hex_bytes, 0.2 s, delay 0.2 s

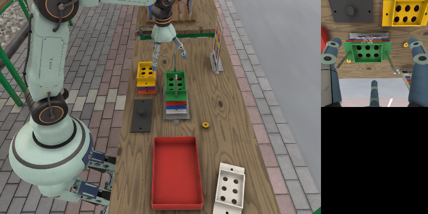R -12 574 815, 0 100 1, 52 0 86, 142, tips 0 -82 147, 72 41 147, -71 41 147. Base. Camera 823, -4 73 68, 100 5 0

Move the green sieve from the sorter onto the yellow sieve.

7AE7E3A10800800800000800800800800800800800800800800800800
